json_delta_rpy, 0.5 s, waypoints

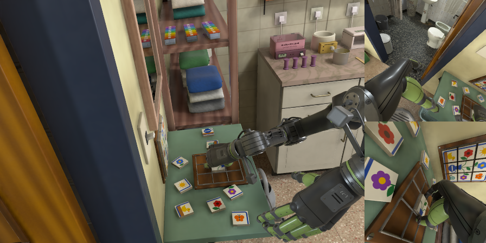R 439 -371 21, -6 -59 -81, 99 -10 1, 34, tips 14 12 124, 15 78 125, 6 44 64, -10 42 57, -22 41 52. L 389 39 285, 29 -69 -66, -77 -58 27, 96, tips 15 12 123, 21 -106 124, 4 -106 125, -13 -107 122, -28 -104 102. Base. Camera 574 415 738, -3 -84 -54, -99 12 -12

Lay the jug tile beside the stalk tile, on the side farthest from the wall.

{"right": {"position": {"x": 0.0, "y": -0.1, "z": 5.7}, "rotation": {"roll": -0.3, "pitch": 0.1, "yaw": 0.0}, "grip": 0.40, "thumb": {"thumb_x": 1.0, "thumb_y": -2.0, "thumb_z": 0.0}, "index": {"index_x": -0.1, "index_y": 4.6, "index_z": 0.0}, "middle": {"middle_x": 0.0, "middle_y": -0.6, "middle_z": 9.8}, "ring": {"ring_x": 0.1, "ring_y": -1.7, "ring_z": 6.8}, "little": {"little_x": 0.9, "little_y": -2.2, "little_z": 7.7}}, "left": {"position": {"x": -0.2, "y": 0.0, "z": 0.1}, "rotation": {"roll": 0.0, "pitch": -0.1, "yaw": 0.0}}, "base": {"forward": 0.0, "left": 0.1, "turn_left": 0.0}}
